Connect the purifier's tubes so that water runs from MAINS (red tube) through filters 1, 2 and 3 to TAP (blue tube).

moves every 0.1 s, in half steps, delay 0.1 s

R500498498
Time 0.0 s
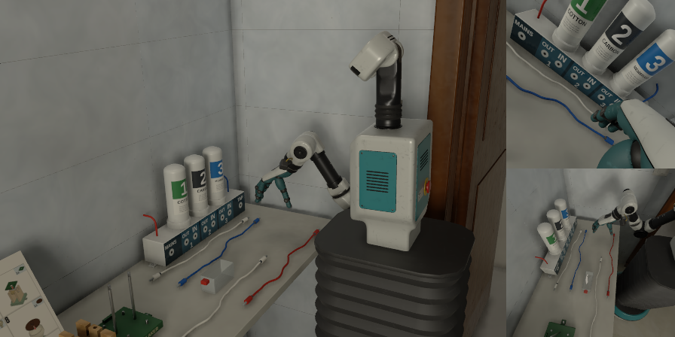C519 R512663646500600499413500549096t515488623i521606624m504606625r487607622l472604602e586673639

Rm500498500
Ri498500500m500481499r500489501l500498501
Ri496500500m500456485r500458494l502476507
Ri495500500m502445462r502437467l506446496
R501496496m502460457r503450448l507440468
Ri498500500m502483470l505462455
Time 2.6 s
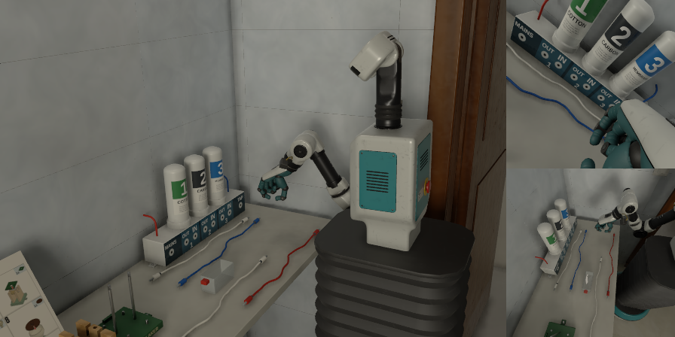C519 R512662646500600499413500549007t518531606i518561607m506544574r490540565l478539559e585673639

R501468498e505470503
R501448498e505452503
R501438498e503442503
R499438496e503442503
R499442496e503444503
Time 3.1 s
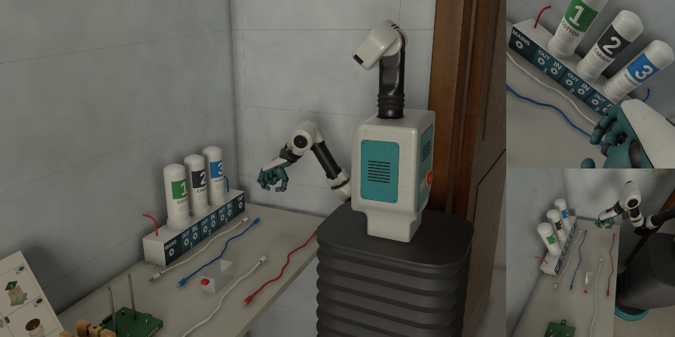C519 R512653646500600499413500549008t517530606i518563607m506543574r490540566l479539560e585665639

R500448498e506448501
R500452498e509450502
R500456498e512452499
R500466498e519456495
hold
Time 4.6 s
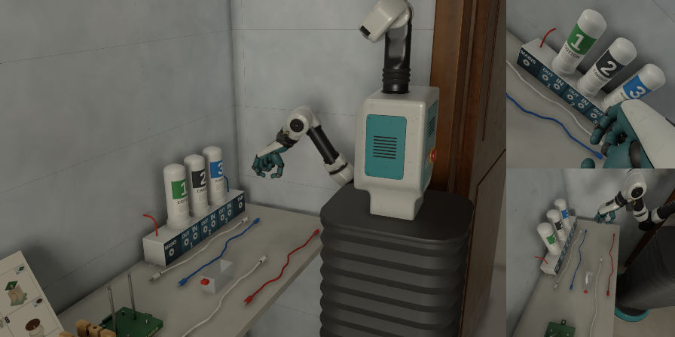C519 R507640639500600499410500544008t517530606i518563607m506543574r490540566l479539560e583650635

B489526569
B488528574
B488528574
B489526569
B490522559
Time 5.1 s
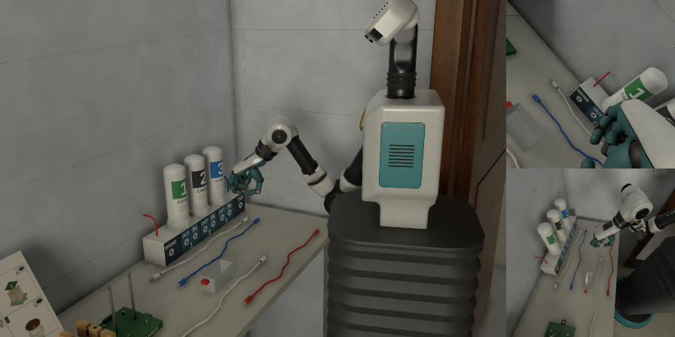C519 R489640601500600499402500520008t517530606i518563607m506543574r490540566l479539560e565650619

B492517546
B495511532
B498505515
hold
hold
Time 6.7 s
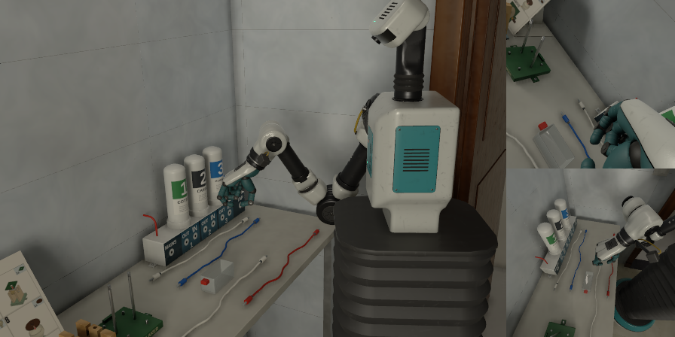C519 R485640583500600499400500508008t517530606i518563607m506543574r490540566l479539560e556650607

R498498482485502508500
R497498476481502508500
R496498474478504509500
R497496468471506509500
R498494464467506510500
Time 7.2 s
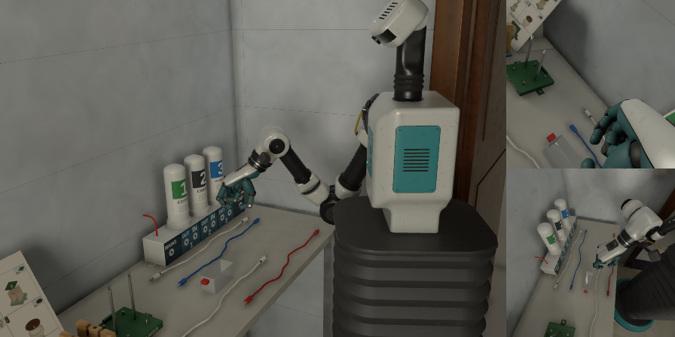C519 R484640578494599487401496511008t517530606i518563607m506543574r490540566l479539560e559651608

R501490459461506509500
R502486454455508508500
R506482454448508506500
R509478451444510505500
R513470452437510502500
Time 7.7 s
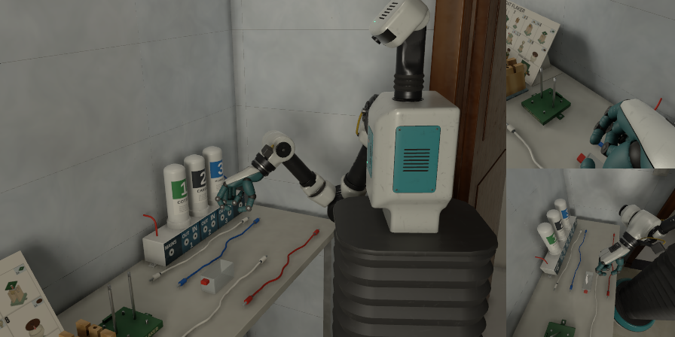C519 R484638568486589457402494518008t517530606i518563607m506543574r490540566l479539560e565652611

R515464451430512498500
R517454457422512493500
R518448463415514489500
R520440473410514486500
R519432483407514480500
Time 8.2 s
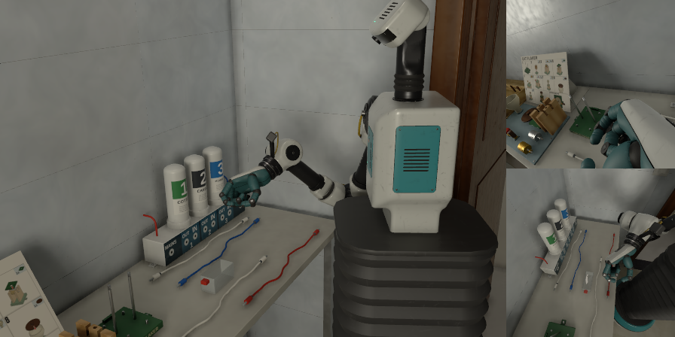C519 R487628556481552417404509528008t517530606i518563607m506543574r490540566l479539560e575652615

R516426496402514476500
R511422514397516471500
R506424534391516466500
R500426551389516464500
R492434570387516463500
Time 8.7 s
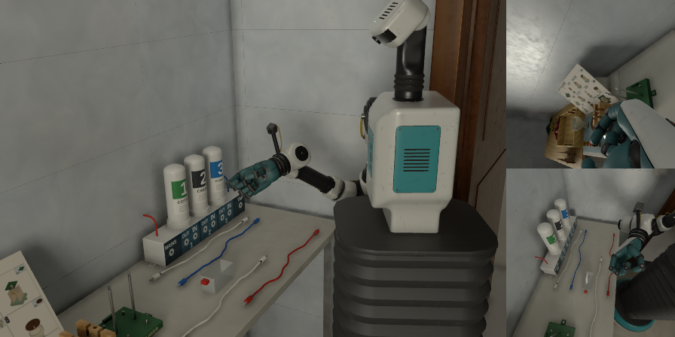C519 R490608557472481406413547516008t517530606i518563607m506543574r490540566l479539560e586651621

R486442590382518460500
R479456605382518460500
R474472619382520460500
R471490630382522462500
R472510638385524465500
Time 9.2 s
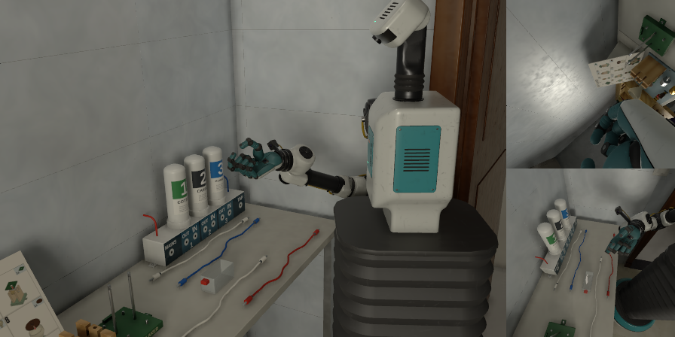C519 R486594581446426459432567470008t517530606i518563607m506543574r490540566l479539560e596647627

R476528643386528467500
R482546644386530469500e530484516
R489562640389534472500e527480518
R497576636394538475500
R508588632400542478500
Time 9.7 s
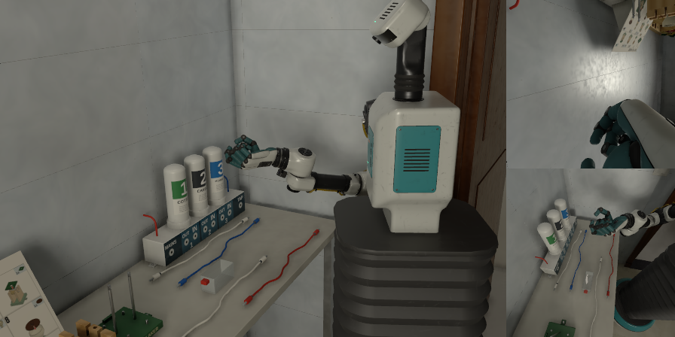C519 R481603618428443539435537433008t517530606i518563607m506543574r490540566l479539560e603642632

R518596621405544481500
R528600613412546483500
R536602602417550486500
R546602592425552489500
R554598582432554489500
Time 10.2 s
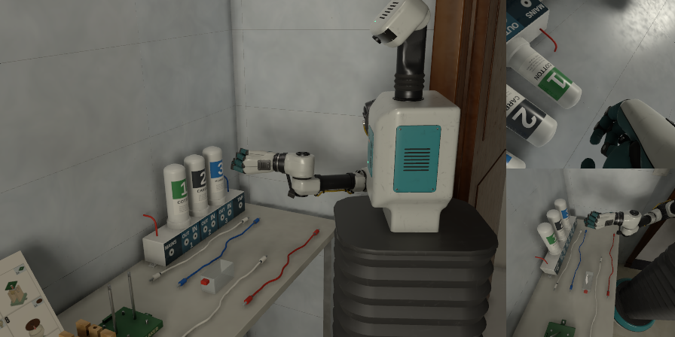C519 R486628649446502584416499446008t517530606i518563607m506543574r490540566l479539560e608637636

R559590570440554491500
R564584561447554492500
R566578553453554492500
R566572544459552493500
R564562536466550494500
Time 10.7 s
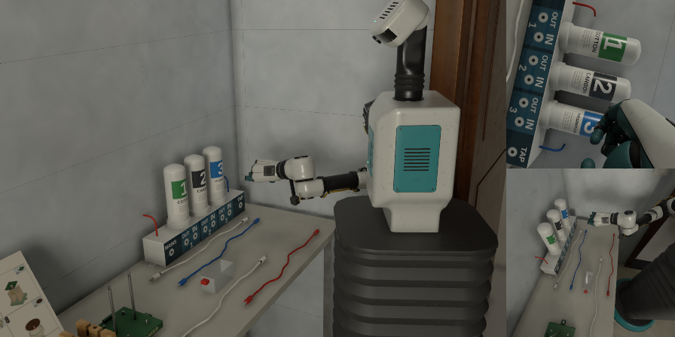C519 R502651666485548587401488490008t517530606i518563607m506543574r490540566l479539560e611633639

R560554529470546495500
R557546524476542495500
R554540518480538494500
R548532513485534495500
R542524511487530495500
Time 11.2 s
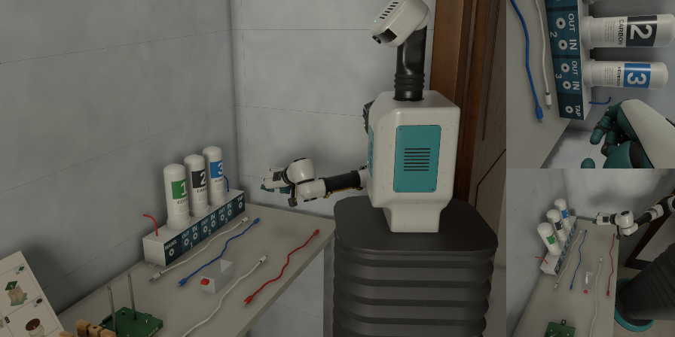C519 R518665673517567573404494528008t517530606i518563607m506543574r490540566l479539560e612631640

R533518509491524496500
R526514506493518497500
R519510502495514497500
R512504499
R503500497498504499500
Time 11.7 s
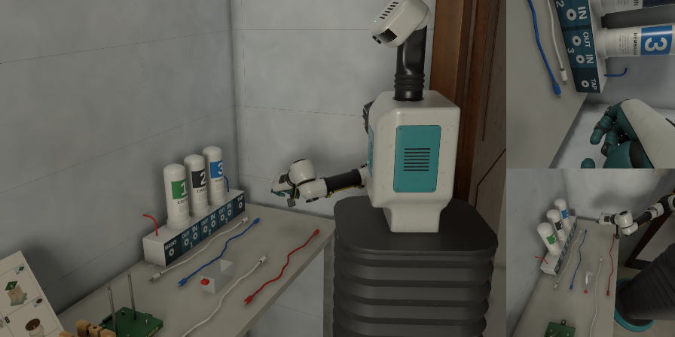C519 R527670674531572562411499545008t517530606i518563607m506543574r490540566l479539560e613630642

R500498498500502500500
hold
hold
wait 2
R497498497
R495498497
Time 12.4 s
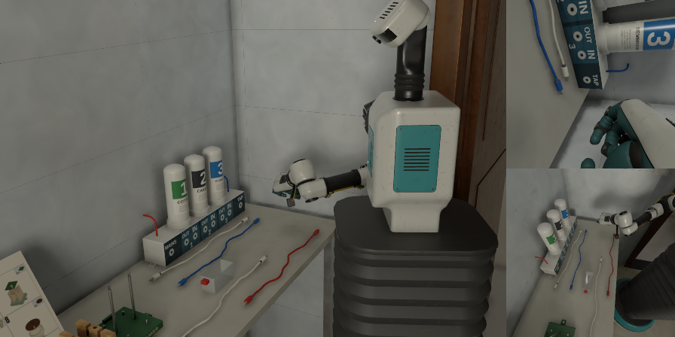C519 R528671674533572561412500547008t517530606i518563607m506543574r490540566l479539560e612630641

hold
hold
hold
R483502506
R468506514
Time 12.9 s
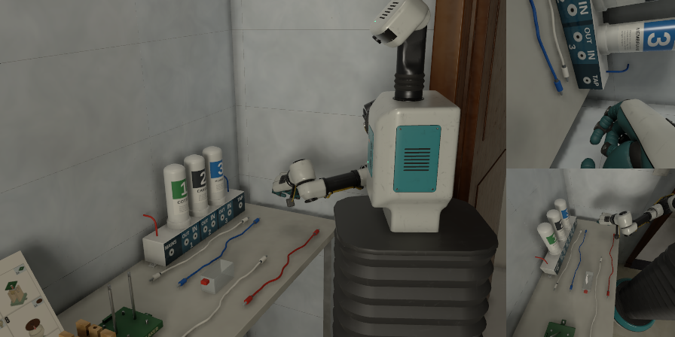C519 R527671674533572561412500547008t517530606i518563607m506543574r490540566l479539560e612631641

R450512524
R437514531
R423518538
R414522545
R408526548500498500500
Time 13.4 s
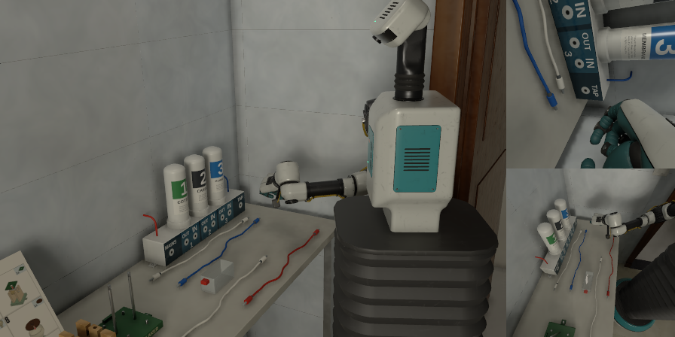C519 R514675682533572561412500548008t517530606i518563607m506543574r490540566l479539560e601640634

R410530548
R425540538
R447550527
R473554515
R491548506
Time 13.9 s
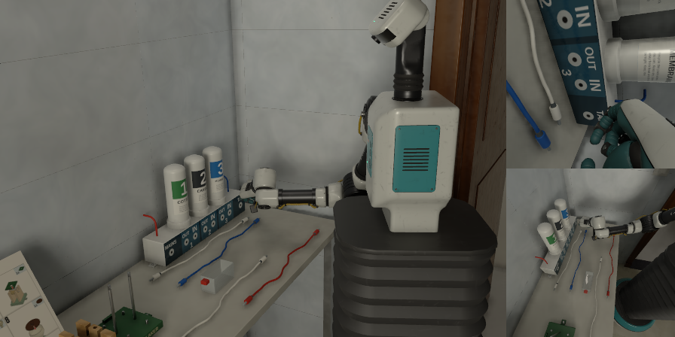C519 R497684691533572561412501547008t517530606i518563607m506543574r490540566l479539560e579647626

R500530500
hold
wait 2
R501498498
hold
R504496499
